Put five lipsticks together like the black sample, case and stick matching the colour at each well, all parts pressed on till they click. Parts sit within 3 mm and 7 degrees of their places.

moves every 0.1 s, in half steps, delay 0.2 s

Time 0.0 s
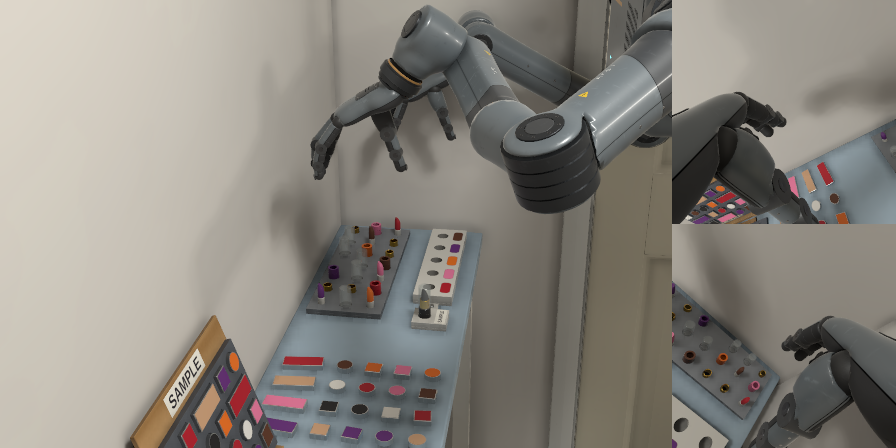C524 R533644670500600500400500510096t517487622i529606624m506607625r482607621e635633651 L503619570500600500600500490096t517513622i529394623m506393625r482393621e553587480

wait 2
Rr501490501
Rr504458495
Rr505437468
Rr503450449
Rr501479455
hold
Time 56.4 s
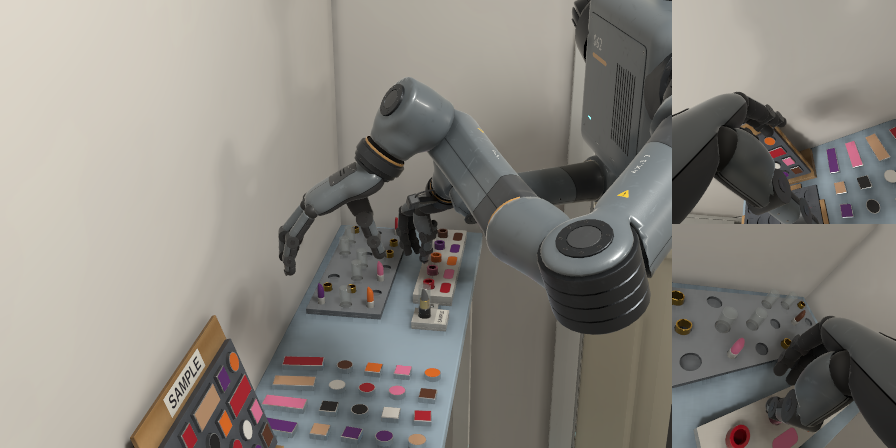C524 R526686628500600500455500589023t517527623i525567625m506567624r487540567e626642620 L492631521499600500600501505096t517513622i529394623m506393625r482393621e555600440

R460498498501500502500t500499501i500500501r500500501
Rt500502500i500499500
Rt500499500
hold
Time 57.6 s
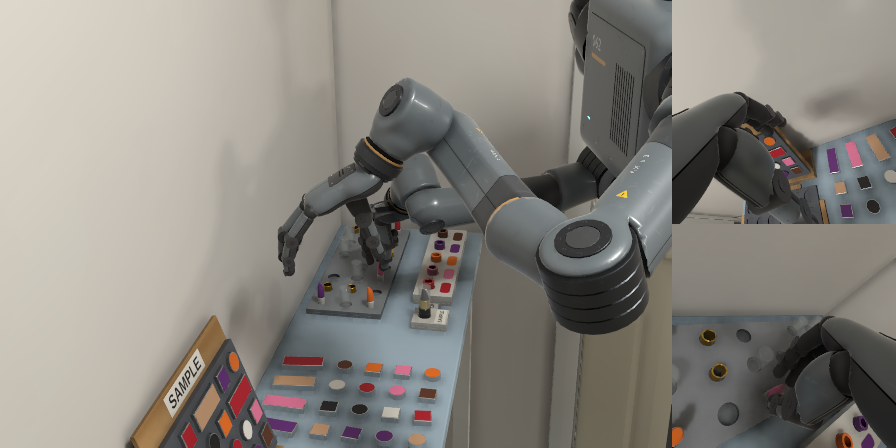C524 R510690627500600500455500589017t517531623i525564624m506564624r487540566e611646619 L492631521500600500600500505096t517513622i529394623m506393625r482393621e555600440

Rt500503500i500496500m500496500r500499500
Rt500503500i500496500m500496500
Rt500503500i500495500m500496500
R501490502t500503500i500495500m500495500
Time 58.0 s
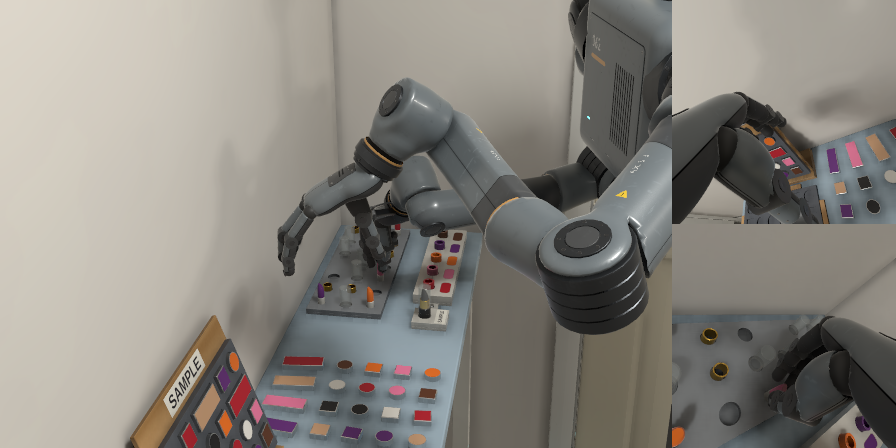C524 R510690627500600500455500589009t517534623i525560625m506559624r487541567e611646619 L492631521500600500600500505096t517513622i529394623m506393625r482393621e555600440

R505478501t500499500i500495500m500501500
R535472500t500502499i500499499m500499499
R572472499t500507498i500498499m500497498r500501498e566482505
R591474500t501511496i500497498m500494497r500500497e586474507
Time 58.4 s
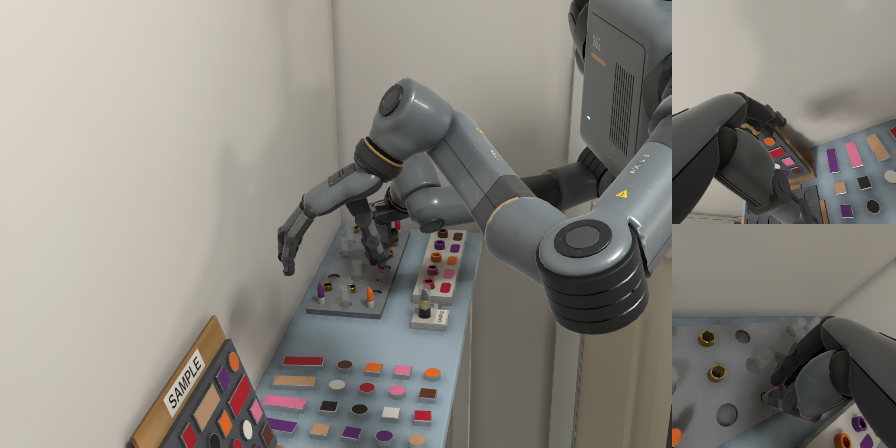C524 R510689627500600500455500589003t517536624i524555625m506556625r487540567e611646619 L492631521500600500600500505096t517513622i529394623m506393625r482393621e555600440

R592476502t501511496i500496498m500494497r500500497e587468502
R573484501i500496498r500500497e571470498
R551492500t500509497m500493497r500500497e550474498
R525498499t500506498i500498499m500494497r500500497e525486499
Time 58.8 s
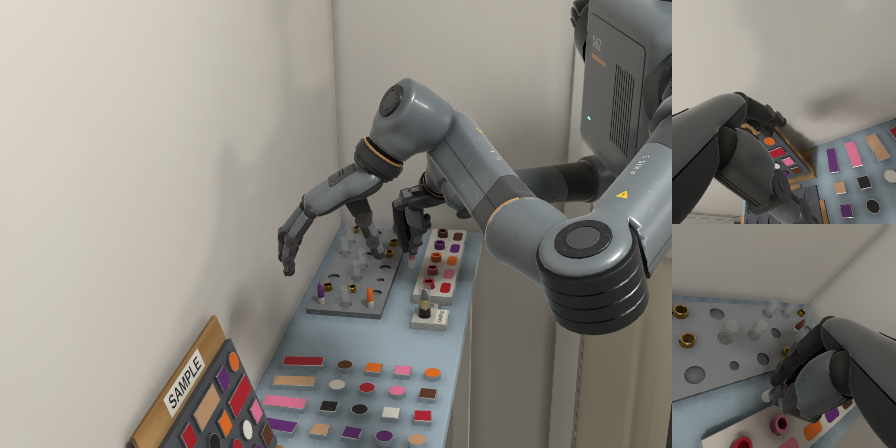C524 R528682628500600500455500589000t518539622i524553623m506556624r487540564e628641620 L492631521500600500600500505096t517513622i529394623m506393625r482393621e555600440

Rt500504499i500499500m500495498r500500497e506496499
Rr500500497
hold
Rr500501498
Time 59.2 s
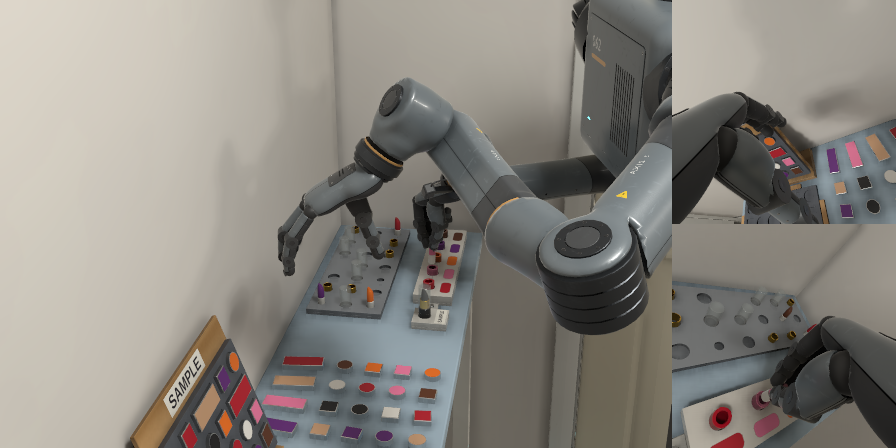C524 R534681628500600500455500589000t518539622i524552623m506556624r487540561e635638620 L492631521500600500600500505096t517513622i529394623m506393625r482393621e555600440

R504506502500502500500
R505516504
R502522503t499506499r500501499
R501522502
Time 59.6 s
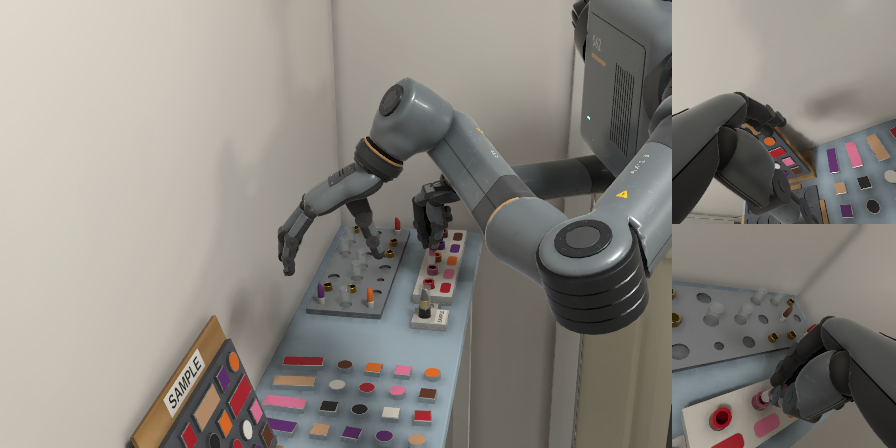C524 R535682628500600500455500589000t518538623i524552624m506556624r487541558e635638620 L492631521500600500600500505096t517513622i529394623m506393625r482393621e555600440

R500526500
R503530501t500506498i500497499m500493497r500501500
R504526500
Rt500509497
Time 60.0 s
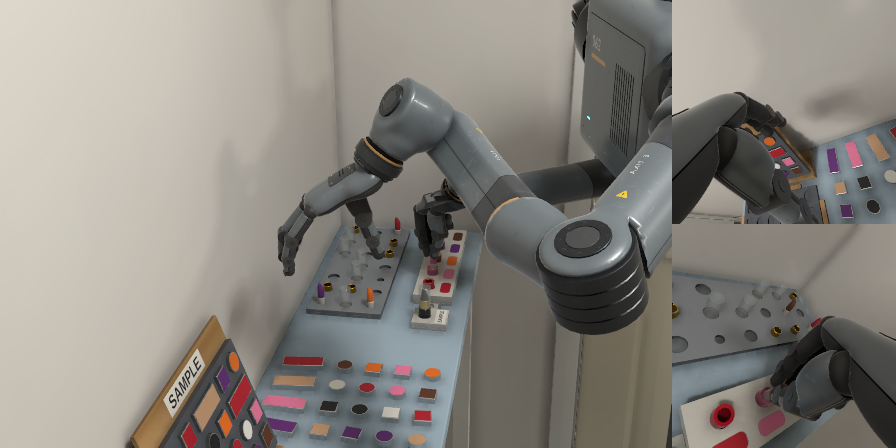C524 R535686629500600500456500590000t517538623i524553624m506556624r487542557e636637619 L492631521500600500600500505096t517513622i529394623m506393625r482393621e555600440

Rt500512496
Rm500493497
hold
R503506501
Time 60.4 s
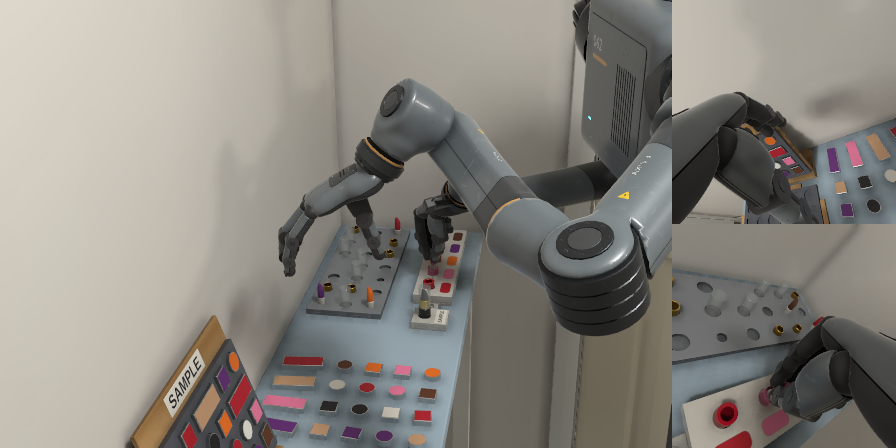C524 R535688629499600501455499590000t518537623i524551623m506556624r486543557e636637619 L492631520499600500600501505096t517513622i529394623m506393625r482393621e555600440

R500496500
R500490500499500498500
R500484500t499509497e497498506
R499486498t499507498i500499500m500493498
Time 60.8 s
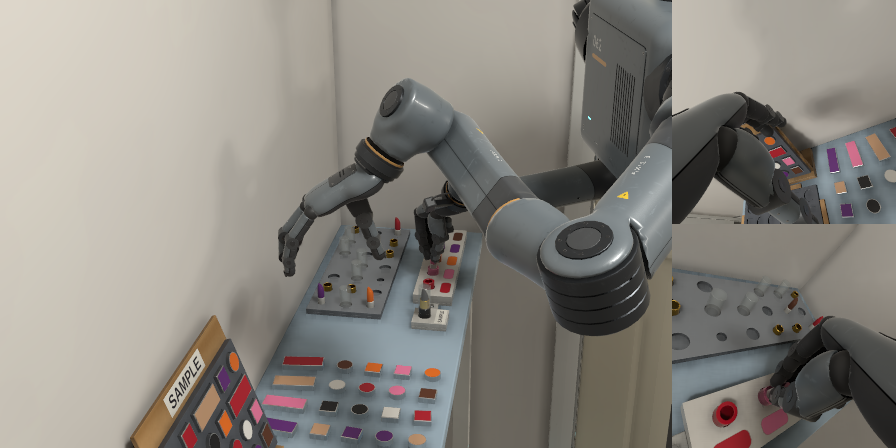C524 R535687628500600500456500590000t518538623i524552624m506557624r486543557e636638619 L492631520500600500600500505096t517513622i529394623m506393625r482393621e555600440

hold
Rm500493497
hold
R501502502
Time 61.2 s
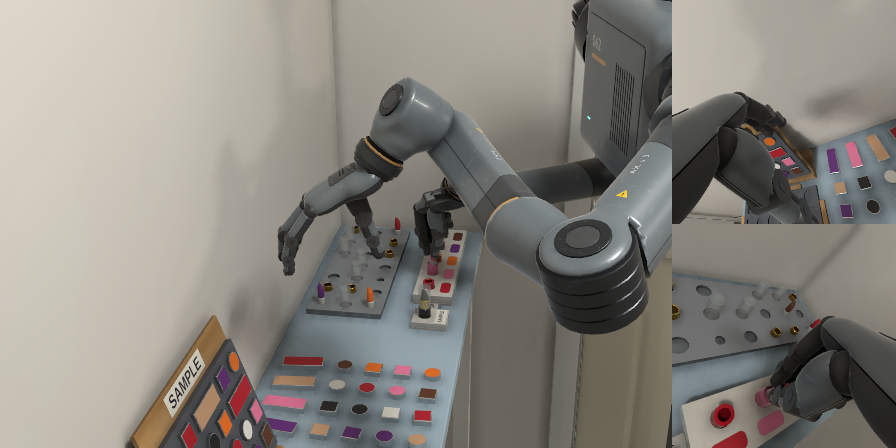C524 R535685628500600500456500590000t517537623i524552624m506556625r486543557e635637620 L492631521500600500600500505096t517513622i529394623m506393625r482393621e555600440

R501506502
R500512500t499507498m500495498
R500512500t500503499m500498499
R500510500t500499500i500501500m500501500
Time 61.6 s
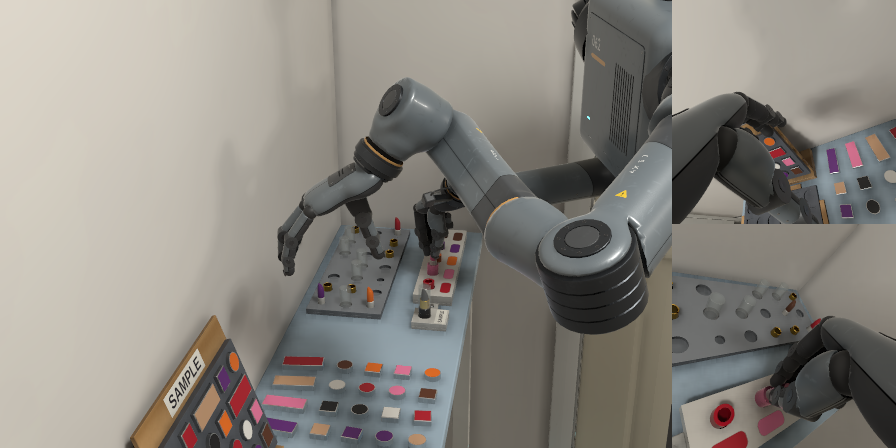C524 R535686629500600500456500590000t517537623i524552624m506556625r486543557e635637620 L492631521500600500600500505096t517513622i529394623m506393625r482393621e555600440

R500506500m500501500
Rt500498500i500503500m500502500
Rt500498500i500504500m500502500
Rt500495500i501508501m500505500r500500501
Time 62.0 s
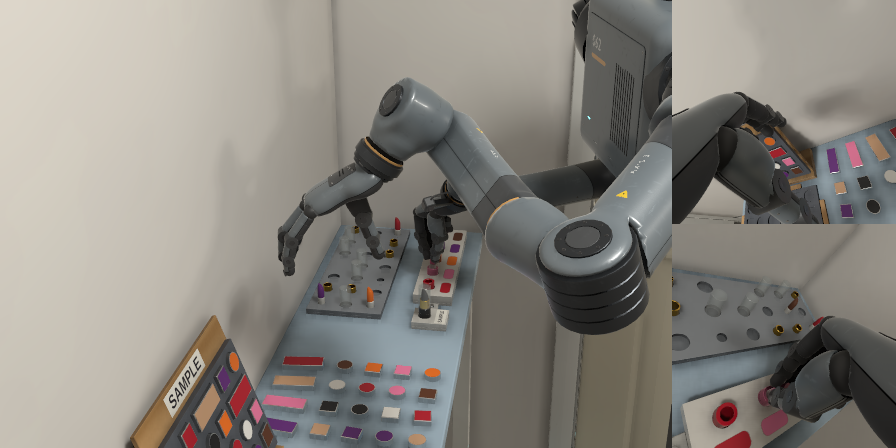C524 R535687629500600500455500590002t518536624i524552624m506557625r486543557e635637620 L492631521500600500600500505096t517513622i529394623m506393625r482393621e555600440

Rt500491500i501515501m500510500r500499505
R500494500i501511501m500508500r500499505
R502468499t499496500m500504500r500499505
R499442498i500501500r500499505
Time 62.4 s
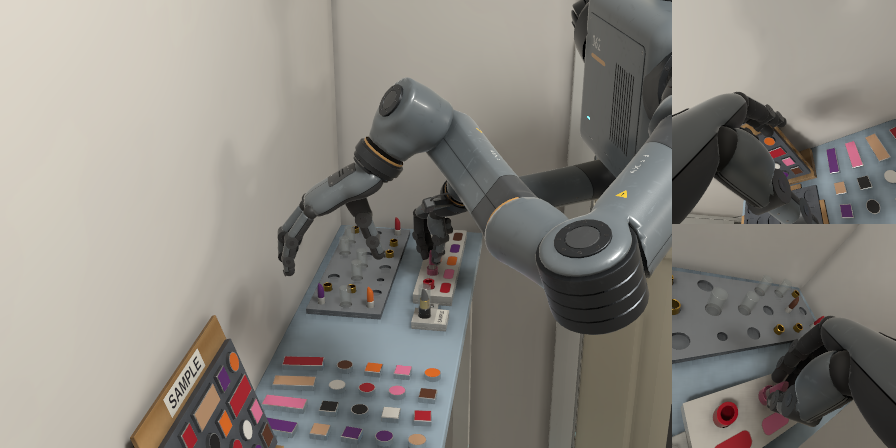C524 R535688629500600500455500590011t517532624i525558624m506562625r486543557e635638620 L492631521500600500600500505096t517513622i529394623m506393625r482393621e555600440

R479442492r500499504
R456460484t500502500i500498500m500497500r500499503e445528502
R430480476t501505499m500498499e419536501
R410496470t500502500m500498500e401538493
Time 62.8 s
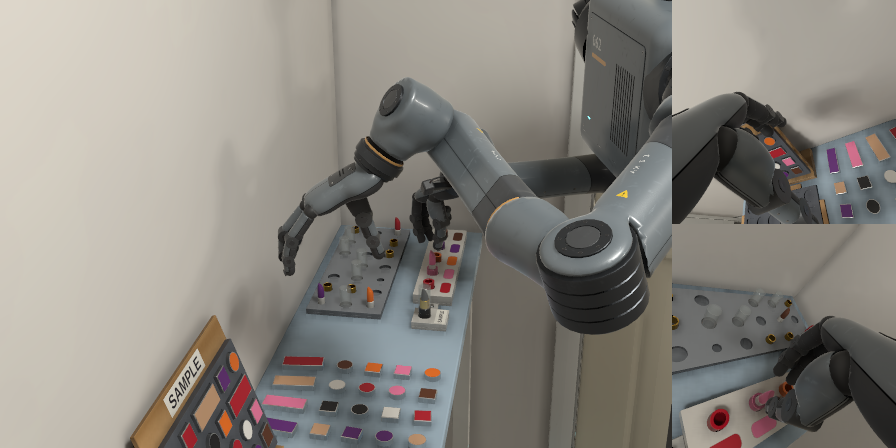C524 R534680628500600500456500590024t517527624i525567625m506568625r487541565e633639619 L492631521500600500600500505096t517513622i529394623m506393625r482393621e555600440

R403508465e394532486
R403514465e398524484
R404518464e401516482
R405522465e405508484
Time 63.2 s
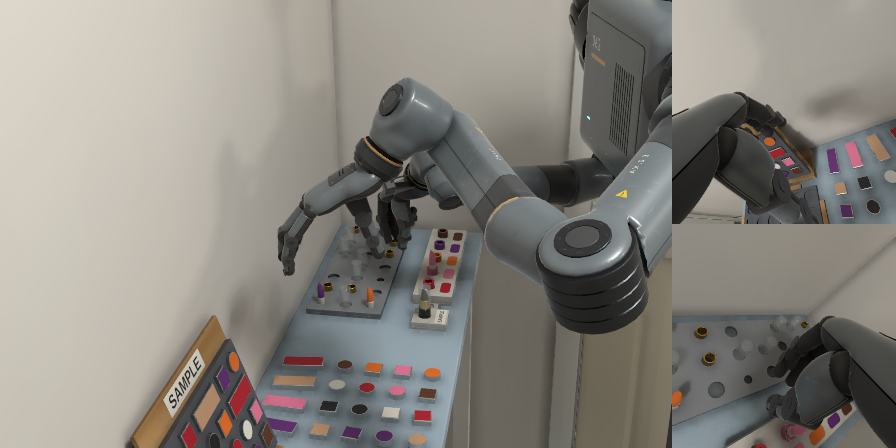C524 R519676622500600500456500590019t517529623i525565625m506565625r487540567e613646617 L492631521499600500600501505096t517513622i529394623m506393625r482393621e555600440

R405524465e405500496
R406524467e406492502
R425520475e425490498
R447514480
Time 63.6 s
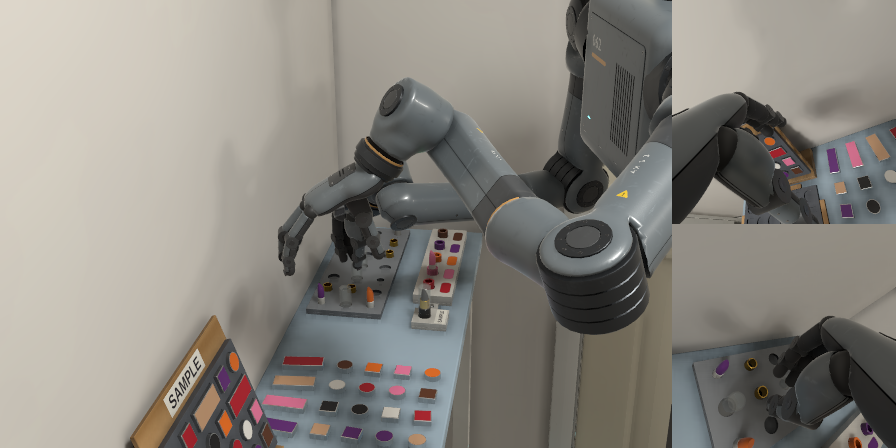C524 R495681613501600500456500590020t517529624i525565625m506565625r487540567e592648614 L492631521499600500600501505096t517513622i529394623m506393625r482393621e555600440

R472506488
hold
hold
hold
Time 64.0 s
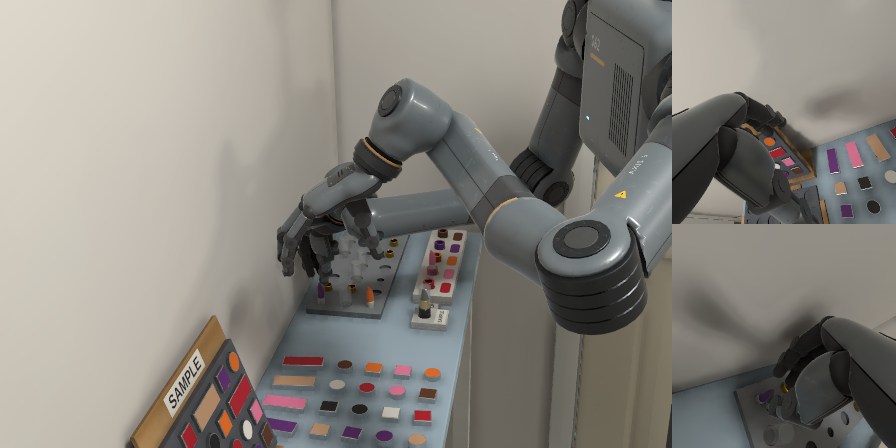C524 R483685608501600500456500590020t517529624i525565625m506565625r487540567e579647612 L492631521500600500600500505096t517513622i529394623m506393625r482393621e555600440

hold
hold
R500522500t500501500i500499500m500499500
R499538498500498500500t501505499i500497499m500497499r500500499
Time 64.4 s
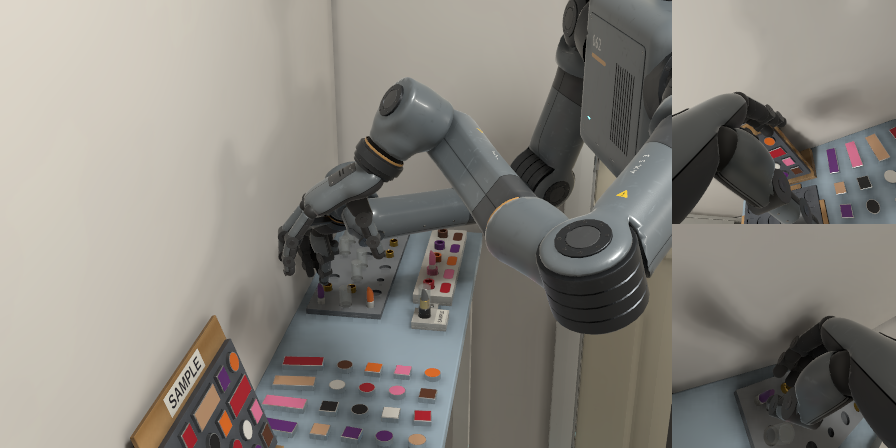C524 R483685608500600500456500590020t517529624i525565625m506565625r487540567e580647612 L492631521500600500600500505096t517513622i529394623m506393625r482393621e555600440

R499530498t500502500i500498500m500497500r500500501
R500514500t500504500i500496500m500495500r500500501
Rt500503500m500496500
Rt500504500i500495500m500495500
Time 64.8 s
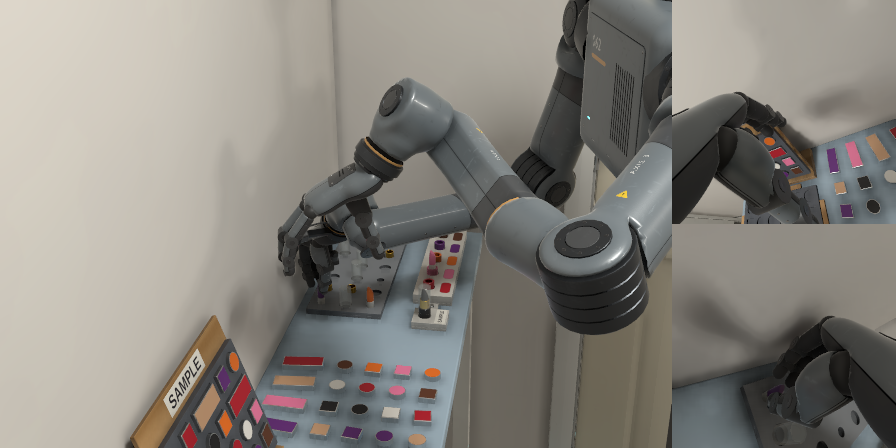C524 R483690608500600500455500589015t517531623i525563624m506563624r487540566e580647612 L492631521500600500600500505096t517513622i529394623m506393625r482393621e555600440

Rt500504500i500495500m500495500
Rt500504500i500495500m500495500
R500498500t500499500i500495500m500499500
R500490500i500495500
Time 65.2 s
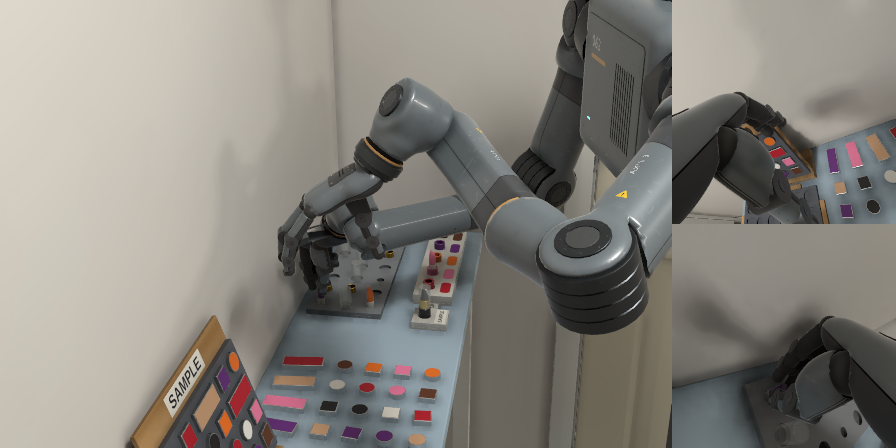C524 R483691608500600500455500589006t517535624i524558625m506557625r487540567e580647612 L492631521500600500600500505096t517513622i529394623m506393625r482393621e555600440

R506480503t500505498i500499499m500497498r500500499
R536474525t501511497i500498498m500495498r500500497
R568474553i500498498m500495498
R585478566i500497499m500494498r500500497
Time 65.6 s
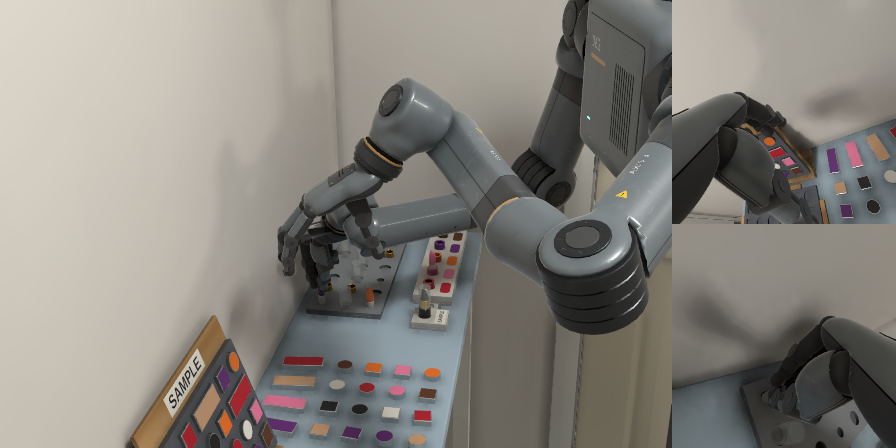C524 R483688608500600500455500589003t517535624i524553625m506556625r487540567e581647612 L492631521500600500600500505096t517513622i529394623m506393625r482393621e555600440

R586482568t500509498i500496499m500493497r500500497e587494541
R584486564t500510496i500495498m500492496r500500497e586488540
R583490562t500511496r500500497
R583492562r500500497
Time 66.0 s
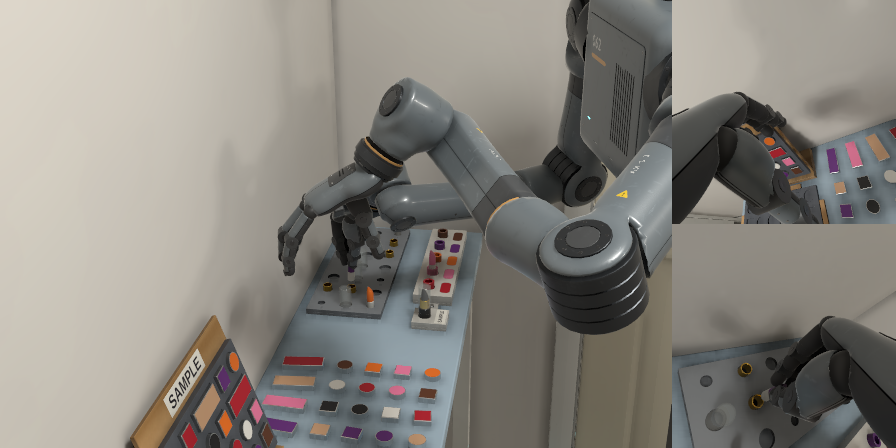C524 R499683621500600500455500589000t518538623i524553624m506555625r487540563e598647620 L492631521500600500600500505096t517513622i529394623m506393625r482393621e555600440

R584494564
R585496566i500497499r500501497
R585498566e590460519
R584500564500502500500e586454516
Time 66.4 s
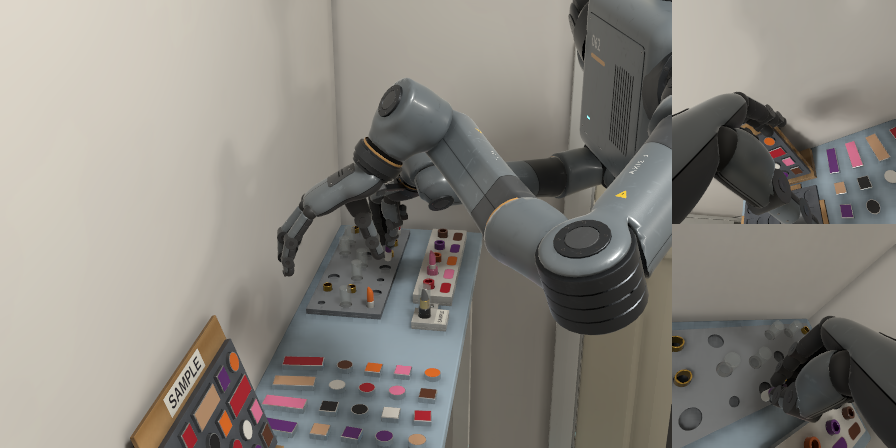C524 R517681635500600500455500589000t517538623i524553623m506555625r487540559e617643626 L492631521500600500600500505096t517513622i529394623m506393625r482393621e555600440

R579500560r500501499e581450508
R564500550
R546500535502500499500
R524500516
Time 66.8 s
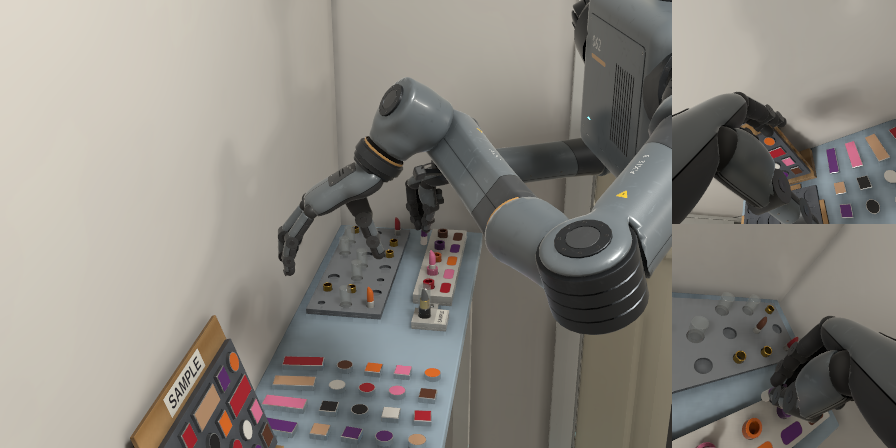C524 R535681650500600500455500589000t517538623i524553624m506555625r487542557e637633630 L492631521500600500600500505096t517513622i529394623m506393625r482393621e555600440

Rt500507498i500499500m500494497r500501500
R498500501
hold
R500502500i500498499
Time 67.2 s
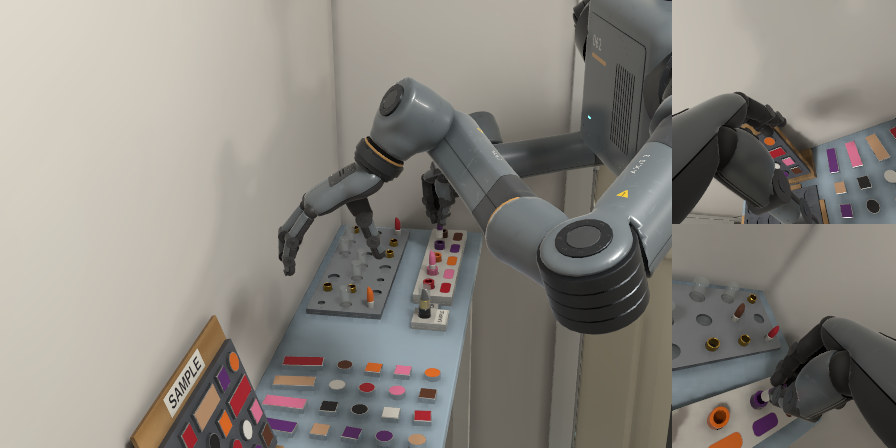C524 R541681655500600500455500589000t517538623i524553624m506555625r486542557e642629630 L492631521500600500600500505096t517513622i529394623m506393625r482393621e555600440

R503508501
R503516501
R501522502
R498524501
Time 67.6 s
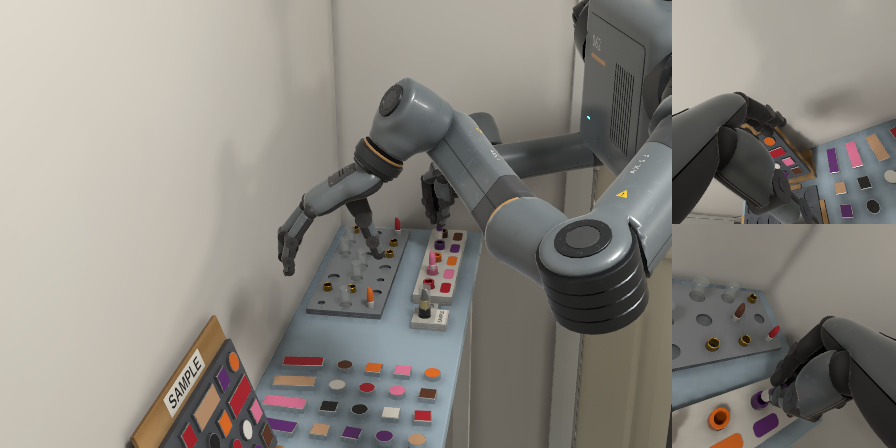C524 R541682655500600500455500589000t517537623i524553624m506555625r486543557e642629630 L492631521500600500600500505096t517513622i529394623m506393625r482393621e555600440

R500528500
R503530501
R504526500
Rt500510497m500493497
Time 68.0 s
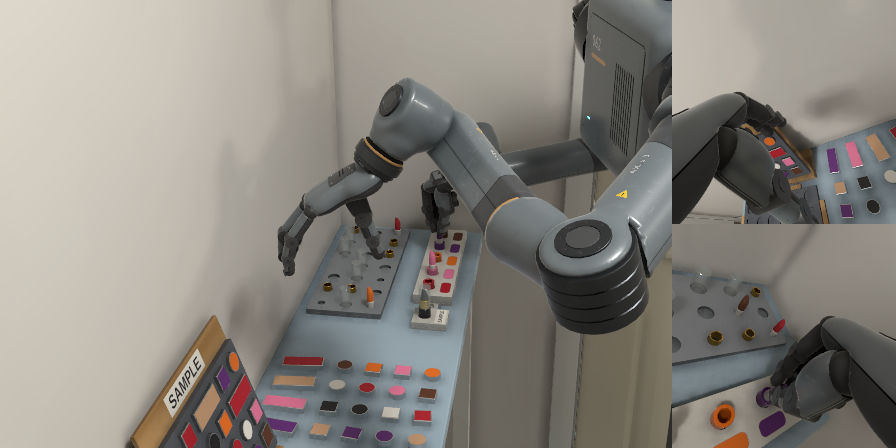C524 R540686655500600501455499589000t517537623i524553624m506555624r486543557e642629629 L492631521500600500600500505096t517513622i529394623m506393625r482393621e555600440

Rt501512496i500497499m500494498
Rm500493498
hold
R503508501t500512496i500497499
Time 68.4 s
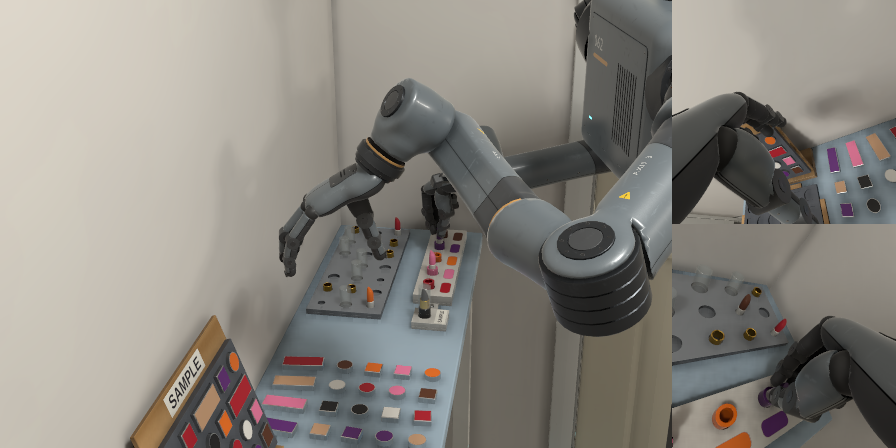C524 R540687655499600501455499589000t518537623i524553623m506555624r486543557e642630628 L492631520499600500600501505096t517513622i529394623m506393625r482393621e555600440

R500496500
R500490500e501496506
R500486500e502494508
R502488499t500508498i500498499m500495497
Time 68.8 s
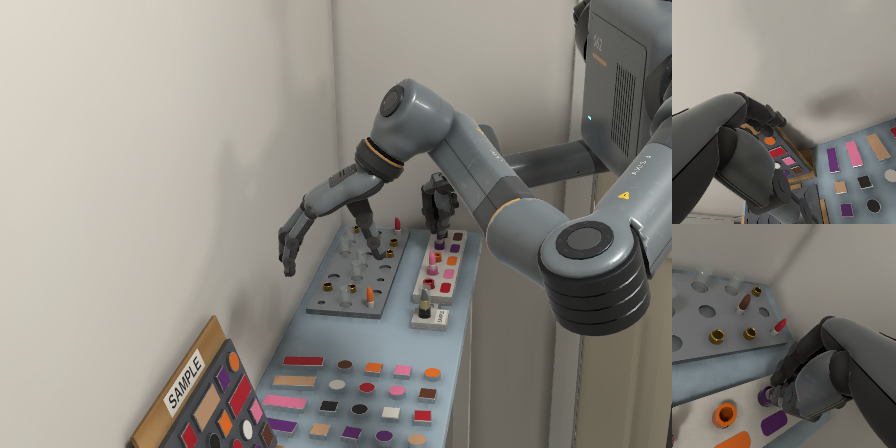C524 R541687655500600501455499589000t518538623i524553624m506556625r486543557e642630628 L492631520500600500600500505096t517513622i529394623m506393625r482393621e555600440

hold
hold
hold
hold
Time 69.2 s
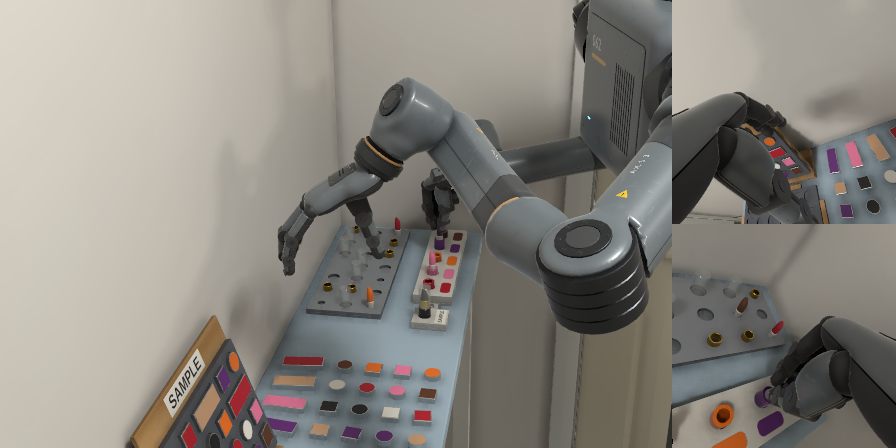C524 R541685655500600500455500589001t518538623i524554624m506556625r486543557e642629629 L492631521499600500600501505096t517513622i529394623m506393625r482393621e555600440

hold
R500506500
R500512500t500506498m500495498
R500514500t500502500i500499500m500498500
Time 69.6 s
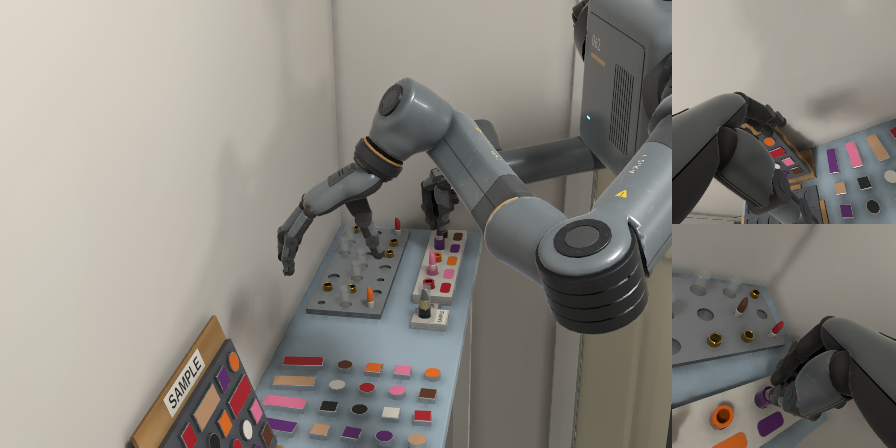C524 R541685655500600500455500589001t518538623i524554624m506556625r486543557e642629629 L492631521500600500600500505096t517513622i529394623m506393625r482393621e555600440

R500510500t500499500i500501500m500501500
Rt500499500i500502500m500501500
Rt500498500i500503500m500502500
Rt500498500i500503500m500503500
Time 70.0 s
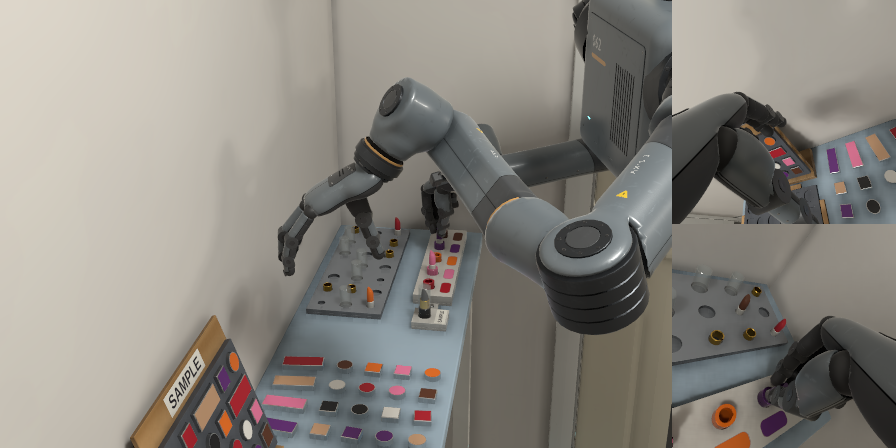C524 R540687655500600501455500589002t518537624i524554624m506556625r486543557e642629629 L492631520500600500600500505096t517513622i529394623m506393625r482393621e555600440

Rt500495500i501506501m500507500r500499501
R500500500t499491500i501510501m500510500r500499505
R500492500t499493500m500507500r500499505
R500468500r500499505
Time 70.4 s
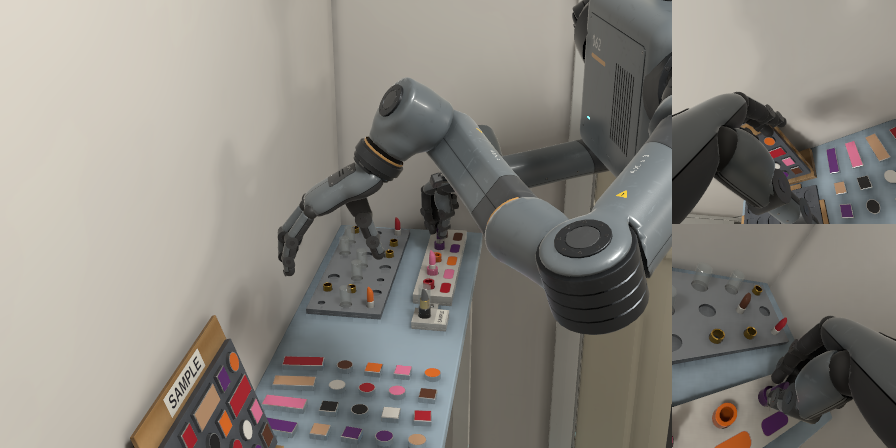C524 R541687655500600500455500589009t518534624i525558624m506561625r486543557e642629629 L492631521500600500600500505096t517513622i529394623m506393625r482393621e555600440

R497446502r500499505
R477452509i500501500r500499504
R452474517t500502500i500499500m500498500r500499503e453518527
R426498528e427528534
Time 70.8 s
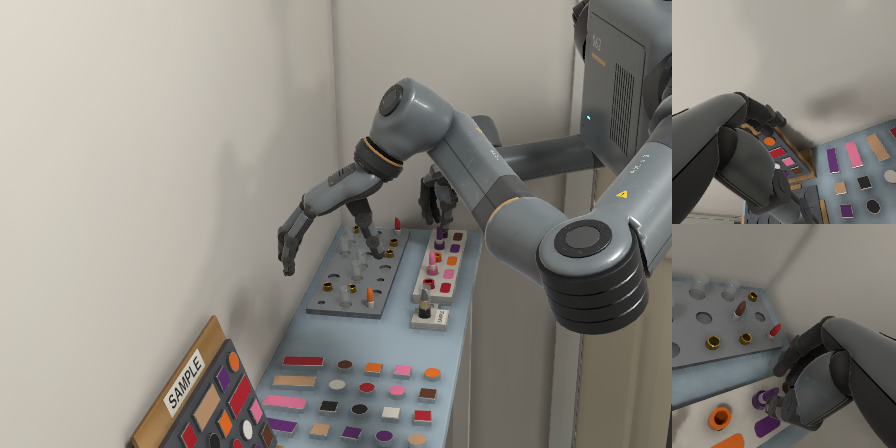C524 R540681655500600500455500589024t517527624i525566625m506567625r487541564e642629629 L492631521500600500600500505096t517513622i529394623m506393625r482393621e555600440

R406512537e408534533
R398522539e400532531
R403524536e403522525
R423522527e423514515
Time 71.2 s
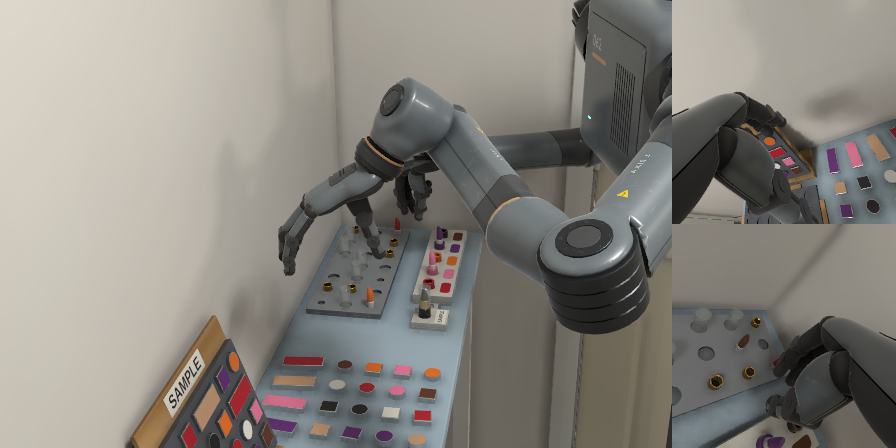C524 R526679660500600500455500589021t517529624i525566625m506566625r487540566e627635635 L492631521499600500600501505096t517513622i529394623m506393625r482393621e555600440

R447518520
R474510511
R492502502
R502500499
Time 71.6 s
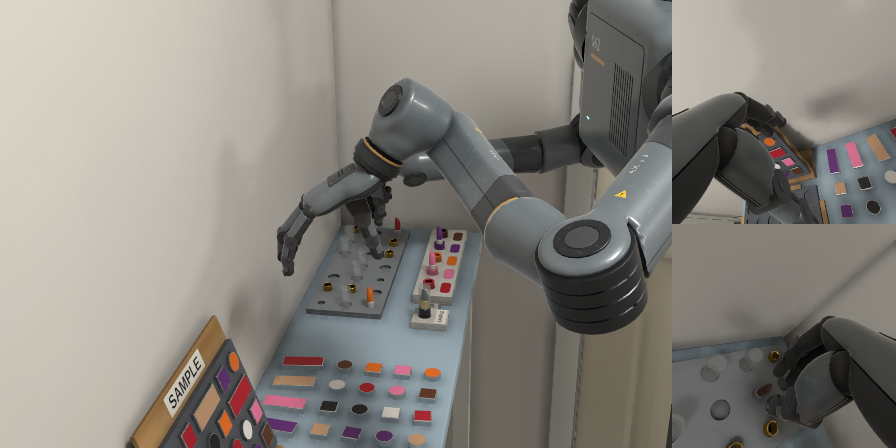C524 R508684666501600500455500589020t517529624i525566625m506566625r487540567e610638639 L492631521500600500600500505096t517513622i529394623m506393625r482393621e555600440

hold
hold
hold
R501522497t500502500i500499500m500499500
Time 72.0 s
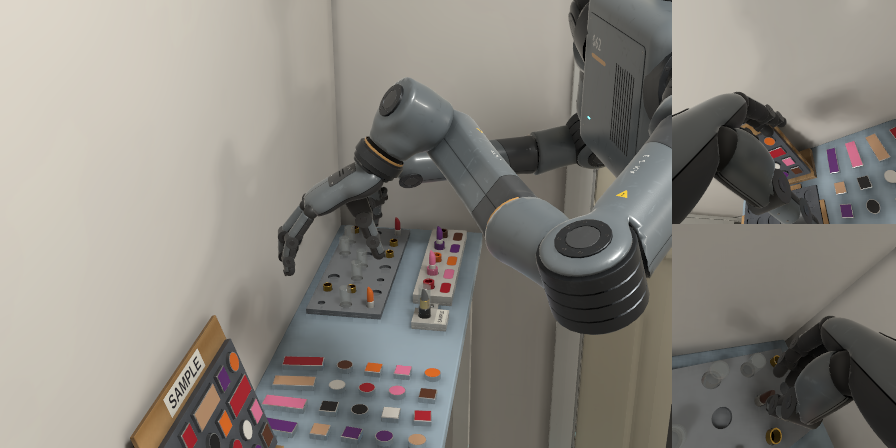C524 R507684666500600500455500589020t517529624i525566625m506565625r487540567e609638639 L492631521500600500600500505096t517513622i529394623m506393625r482393621e555600440

R501538497t500506499i500497500m500497499r500500499
R502530499498500501500t500502500i500498500m500497500r500500501
R500512500t500504500i500495500m500495500r500500501
Rt500503500i500495500m500495500
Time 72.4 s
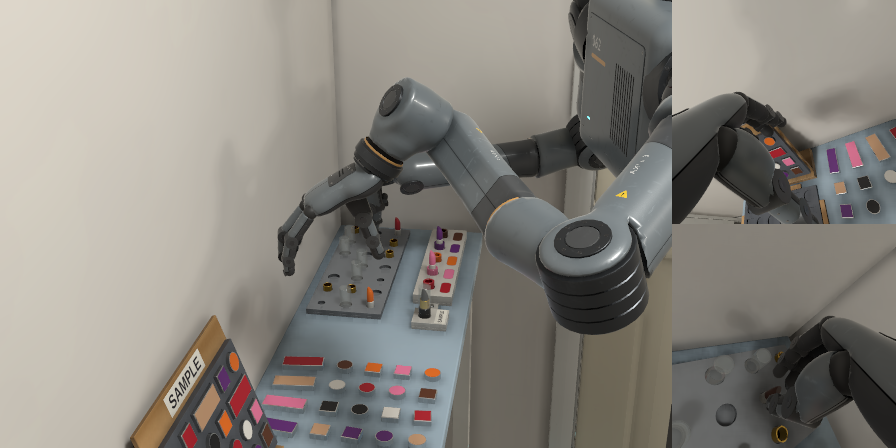C524 R507689666500600500455500589017t517531624i525564625m506564625r487540566e609639638 L492631521500600500600500505096t517513622i529394623m506393625r482393621e555600440

Rt500504500i499495500m500494500
R500500500t500504500i499494500m500495500
Rt500504500i499494500m500495500
R500498500t500499500i499494500m500500499
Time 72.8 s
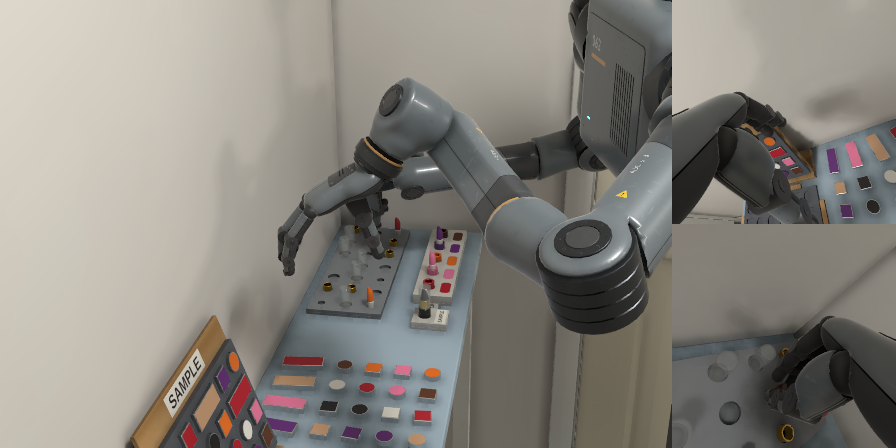C524 R507690666500600500455500589008t517535624i525560625m506559625r487540567e609639638 L492631521500600500600500505096t517513622i529394623m506393625r482393621e555600440

R500490500t500504498i500498499m500497498r500500499
R505480501t501510497i500498498m500495498r500500497
R526474501m500495498
R553472499i500498499r500500497
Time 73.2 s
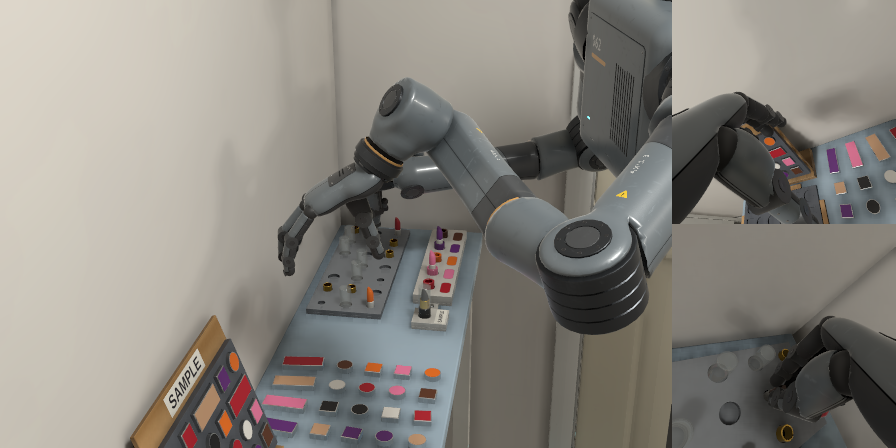C524 R507690666500600500455500589004t517535624i524554625m506557625r487540567e609639638 L492631521500600500600500505096t517513622i529394623m506393625r482393621e555600440

R583474500i500497499m500494498r500500497e580476497
R603480502t500508497m500494497r500500497e600466492
R610486502t500510497i500496499m500493497r500500497e605460482
R607490500t500511496i500495498r500500497e600458473
